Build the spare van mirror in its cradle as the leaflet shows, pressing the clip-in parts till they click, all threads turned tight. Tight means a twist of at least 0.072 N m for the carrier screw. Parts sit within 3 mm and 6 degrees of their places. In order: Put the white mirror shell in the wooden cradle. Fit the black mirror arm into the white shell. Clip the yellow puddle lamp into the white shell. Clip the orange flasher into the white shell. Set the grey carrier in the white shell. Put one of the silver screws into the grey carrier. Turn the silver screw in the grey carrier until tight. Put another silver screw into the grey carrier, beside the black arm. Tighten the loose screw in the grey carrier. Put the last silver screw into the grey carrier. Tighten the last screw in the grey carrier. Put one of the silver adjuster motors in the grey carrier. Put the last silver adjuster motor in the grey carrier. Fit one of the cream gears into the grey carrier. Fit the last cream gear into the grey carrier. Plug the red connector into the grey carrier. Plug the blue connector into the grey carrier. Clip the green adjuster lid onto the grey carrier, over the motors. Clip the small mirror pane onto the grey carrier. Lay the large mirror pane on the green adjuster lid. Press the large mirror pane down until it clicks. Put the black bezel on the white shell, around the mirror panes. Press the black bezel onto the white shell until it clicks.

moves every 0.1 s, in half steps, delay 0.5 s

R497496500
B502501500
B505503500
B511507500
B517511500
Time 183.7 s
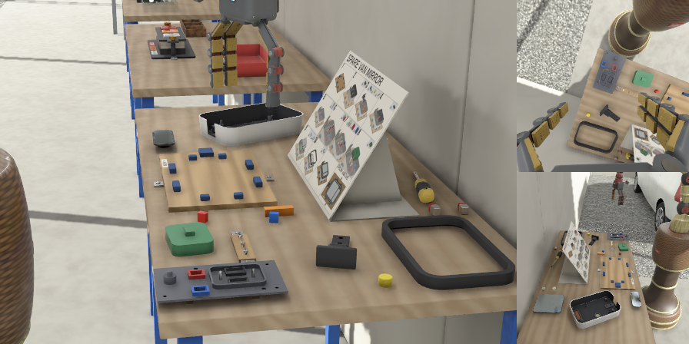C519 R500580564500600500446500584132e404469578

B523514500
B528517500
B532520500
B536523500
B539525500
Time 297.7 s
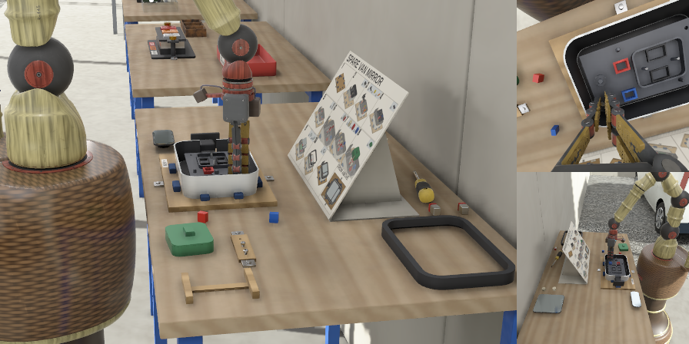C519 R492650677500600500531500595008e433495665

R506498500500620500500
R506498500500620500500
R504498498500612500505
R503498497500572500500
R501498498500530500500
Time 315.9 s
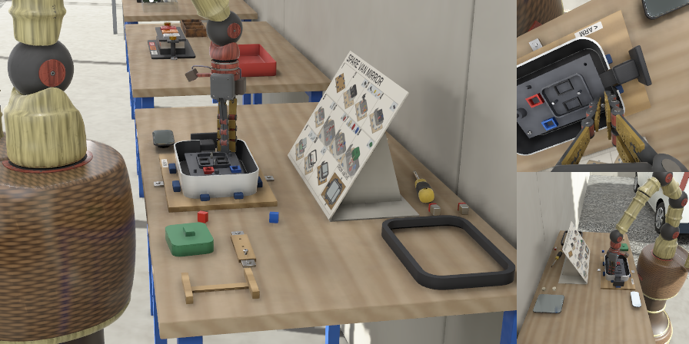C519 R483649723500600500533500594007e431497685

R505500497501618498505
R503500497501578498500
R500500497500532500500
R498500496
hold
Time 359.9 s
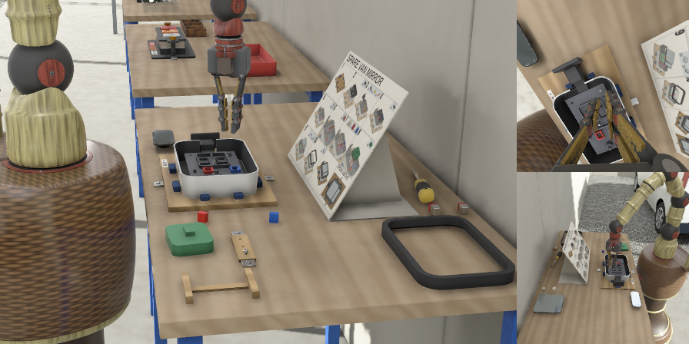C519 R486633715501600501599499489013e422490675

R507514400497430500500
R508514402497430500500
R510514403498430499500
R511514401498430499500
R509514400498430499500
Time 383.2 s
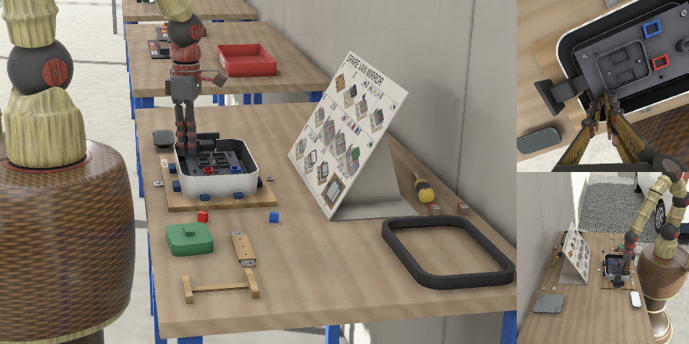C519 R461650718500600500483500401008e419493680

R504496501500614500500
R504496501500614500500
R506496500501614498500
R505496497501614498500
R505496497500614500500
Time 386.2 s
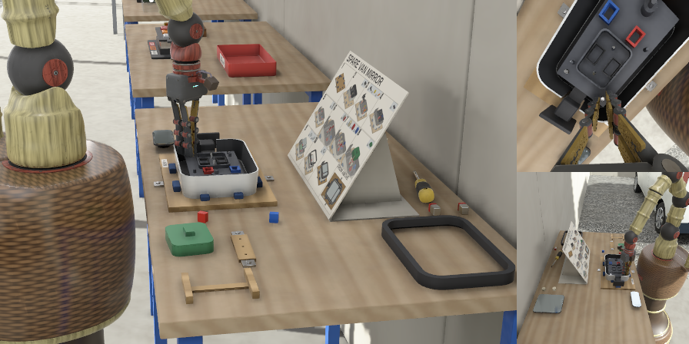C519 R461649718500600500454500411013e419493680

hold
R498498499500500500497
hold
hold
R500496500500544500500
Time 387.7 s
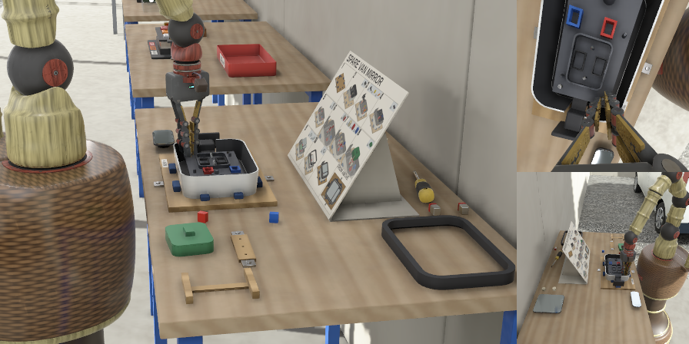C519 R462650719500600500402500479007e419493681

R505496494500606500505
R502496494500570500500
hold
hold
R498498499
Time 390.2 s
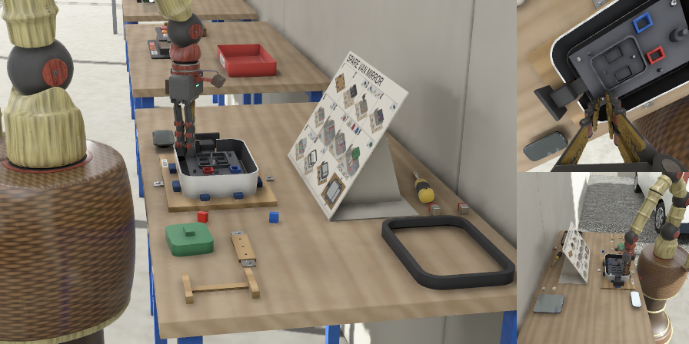C519 R461649718500600500482500402013e419493680

hold
R498496499500506500497
R500496500500544500500
R502496501500586500500
R503496503500608500500
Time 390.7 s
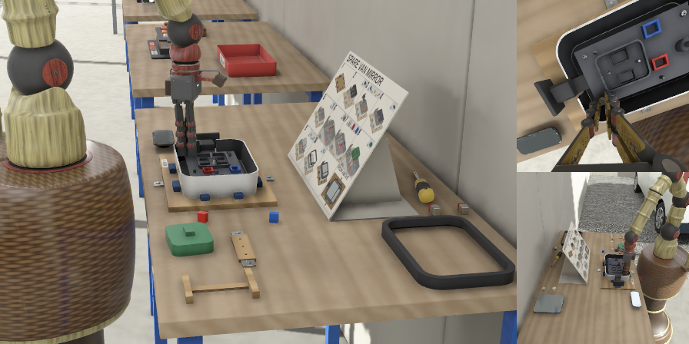C519 R461650718500600500483500401008e419493680

R503496503500612500500
R504496501501614498500
R504496501501614498500
R506496500501614498500
R506496500500614500500
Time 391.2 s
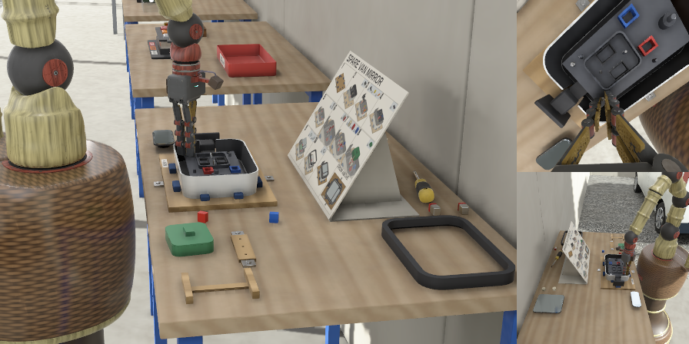C519 R462650719500600499432499427007e419493680

R505496497500614500500
R505496497500614500500
R505496494501614498500
R505496494501606498505
R502496494500568500500
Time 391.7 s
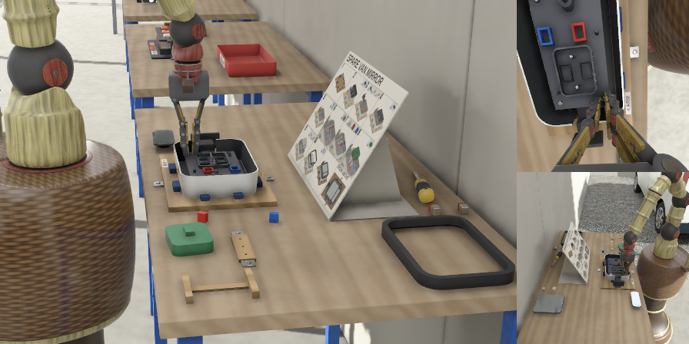C519 R463650719500600499402500519007e420493681

R500496497500528500500
hold
hold
hold
R500498497500492500500
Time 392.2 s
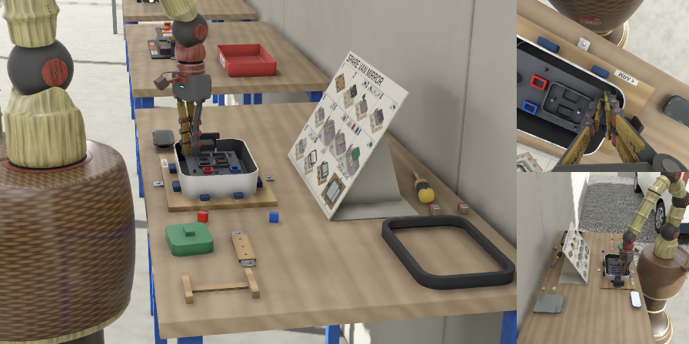C519 R464650719500600500444500583007e420493681

R498496499500456500500
R496496499500414500500
R494496500500390500500
R494496500500386500500
R493496499502386501500
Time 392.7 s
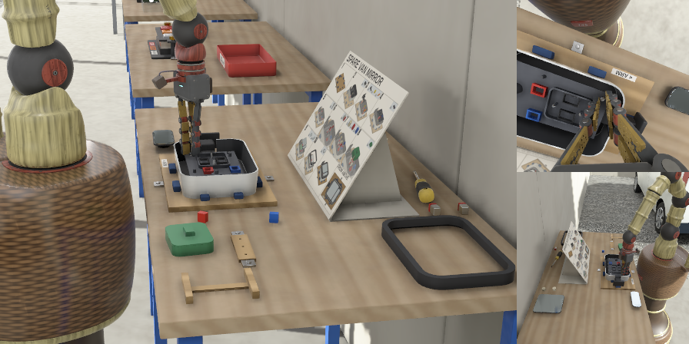C519 R464649719500600500444500583012e420493681

R493498496502388501500
R493498496500388500500
R494498495500386500500
R494496495500386500500
R495498493500386500500
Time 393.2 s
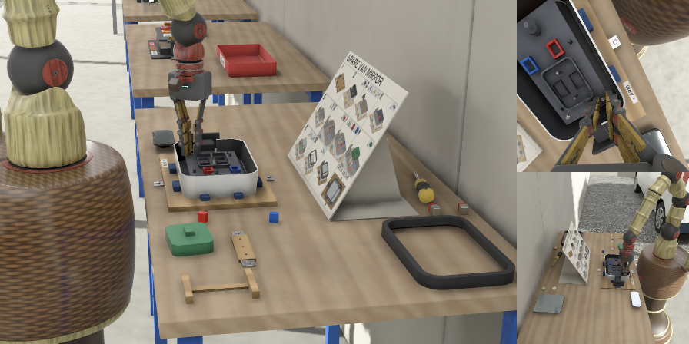C519 R463649719500600500400500510012e419493681

R497498492501386498500
R497500492500394500495
R498498493500432500500
R498498496500472500500
hold
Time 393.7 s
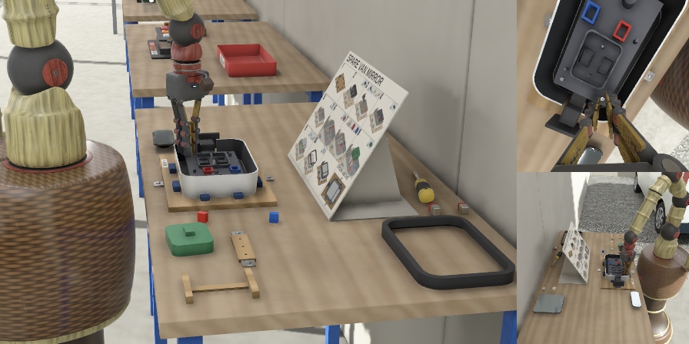C519 R462649719500600500438500422012e419493680

hold
R500496497500500500497
hold
hold
R500496497500508500500
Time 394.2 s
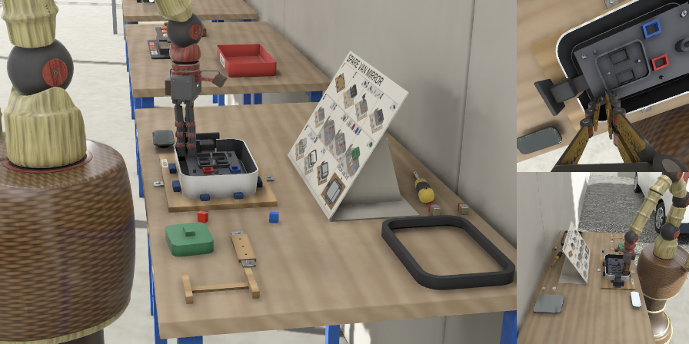C519 R461650718500600500484500401009e418493680

R500496500500544500500
R502496501500586500500
R503496503500608500500
R503496503500614500500
R503496503500614500500
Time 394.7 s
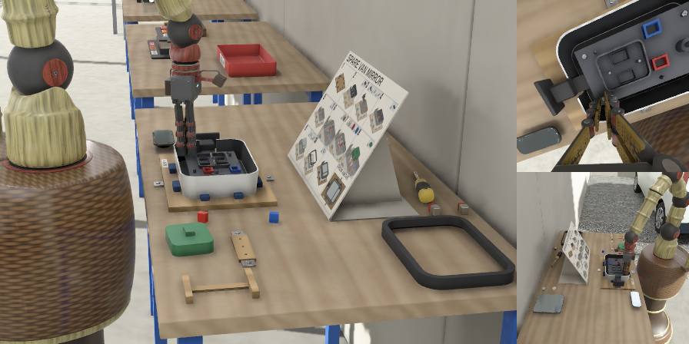C519 R461650718500600500482500402007e418493680

R504496501500614500500
R506496500501614498500
R507496498501614498500
R505496497500614500500
R505496497500614500500
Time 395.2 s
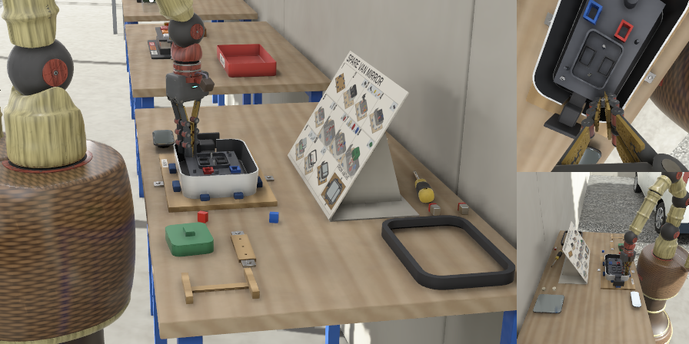C519 R462650719500600500413500451007e419493681

R505496494500612500500
R505496494500606500505
R502496494500570500500
hold
hold
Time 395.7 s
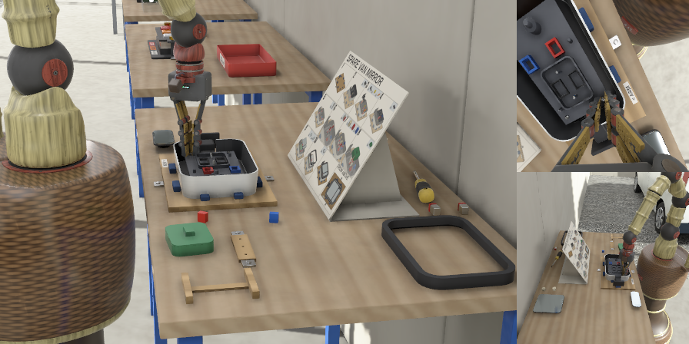C519 R464650719500600500412500547007e420493681

hold
hold
R497496500500456500500
R496496502500412500500
R494496500500388500500
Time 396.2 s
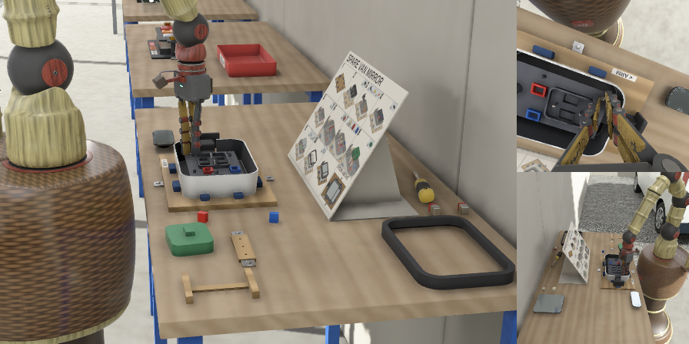C519 R464649719500600500446500584013e420493681

R493496499500386500500
R493496499502386501500
R494498498502386501500
R494498495500388500500
R494498495501388498500
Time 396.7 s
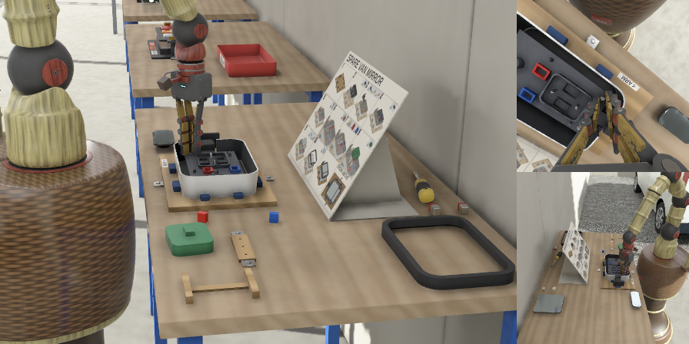C519 R464649719500600499412500548013e420493681

R494496495501386498500
R494498492500386500500
R495498490500386500500
R497498492500394500494
R500498494500430500500
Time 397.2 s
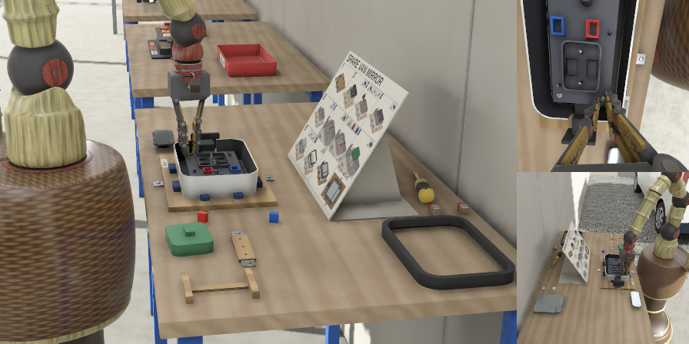C519 R462649719500600500412500453013e419493680

hold
hold
hold
hold
hold
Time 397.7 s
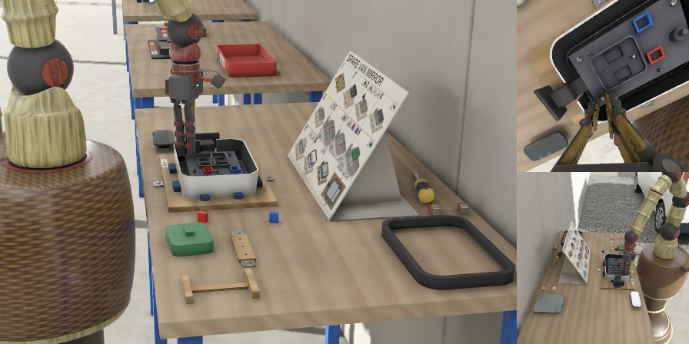C519 R461649718500600500482500402013e418493680

hold
R498496499500506500497
R500496500500544500500
R500496503500586500500
R503496503500608500500
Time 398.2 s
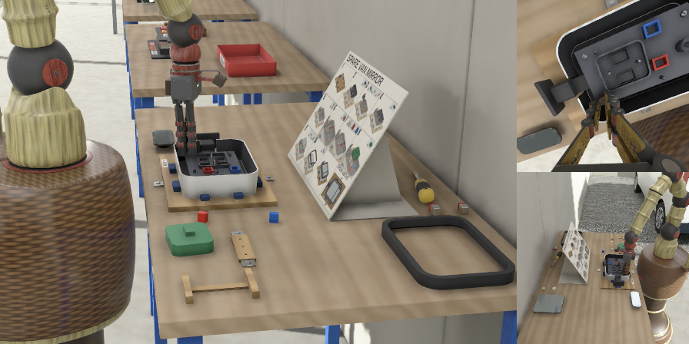C519 R461650718500600500483500401008e418493680

R503496503500612500500
R504496501500614500500
R504496501501614498500
R506496500501614498500
R507496498500614500500
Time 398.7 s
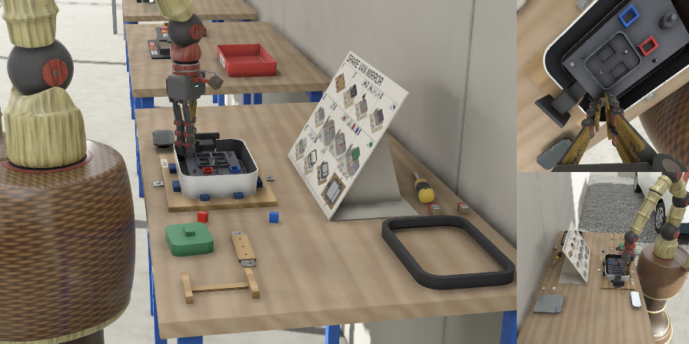C519 R462650719500600499439500421007e419493680

R505496497500614500500
R505496497500614500500
R505496494501614498500
R505496494501606498505
R502496494500568500500
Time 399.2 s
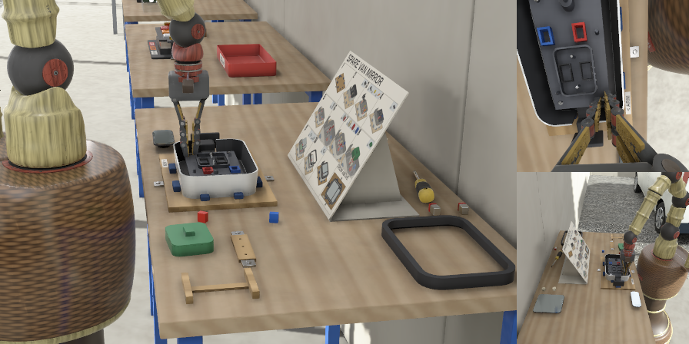C519 R463650719500600499402500519007e420493681

R500496497500528500500
hold
hold
hold
hold
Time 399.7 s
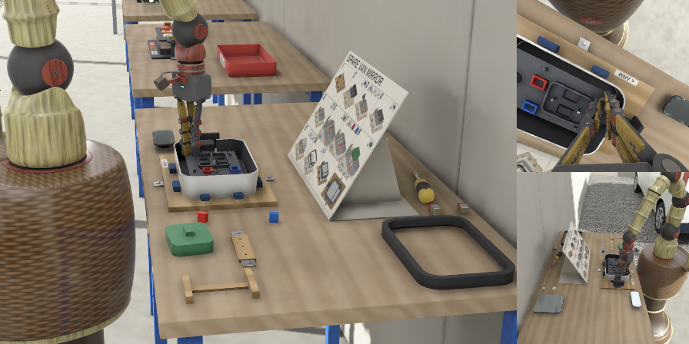C519 R464650719500600500445500584007e420493681

hold
R500498497500492500500
R498498499500456500500
R496496499500414500500
R494496500500392500500
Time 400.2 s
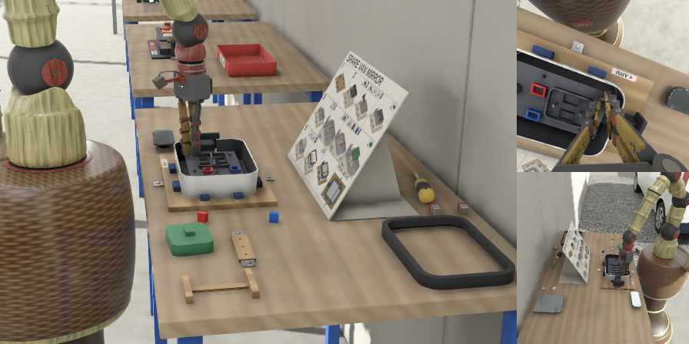C519 R464649719500600500446500584012e420493681

R493496499500388500500
R493496499500386500500
R494496498500386500500
R493498496500386500500
R494498495500386500500
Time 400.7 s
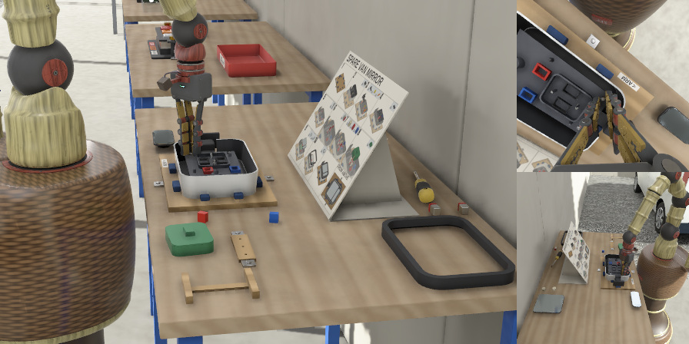C519 R464649719500600500412500548012e420493681

R492498493500386500500
R495496493500386500500
R497498492500388500500
R499498492500394500494
R498500493500430500500
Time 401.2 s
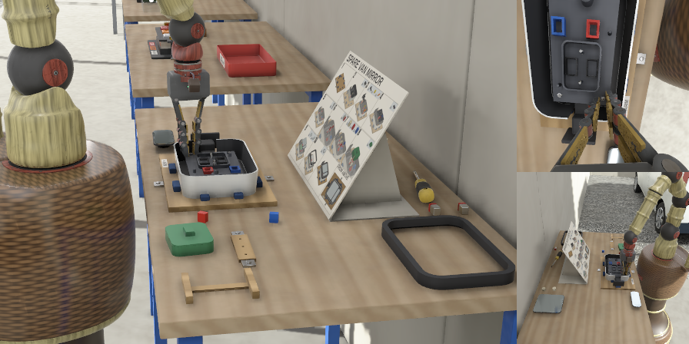C519 R462649719500600500412500452013e419493680

R498498496
hold
hold
hold
R498496499500508500497
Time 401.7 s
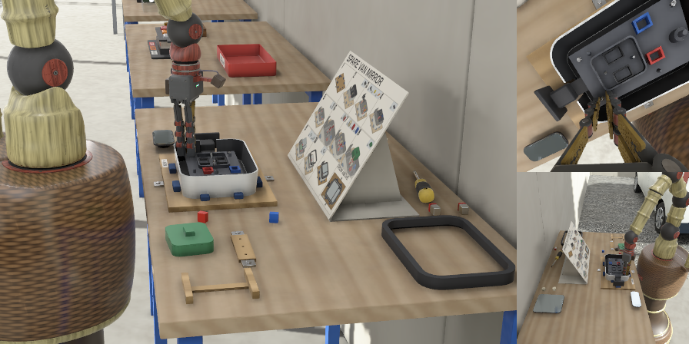C519 R461650718500600500483500401010e418493680

R500496500500544500500
R500496503500584500500
R503496503502608501500
R503496503502614501500
R504496501500614500500
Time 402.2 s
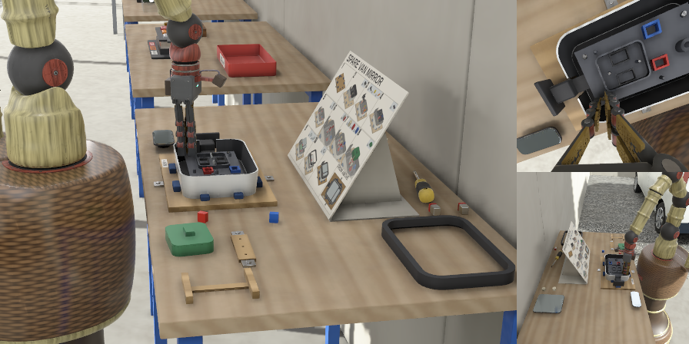C519 R461650718500600500482500402008e418493680

R504496501500614500500
R506496500500614500500
R507496498500614500500
R505496497500614500500
R505496497501614498500
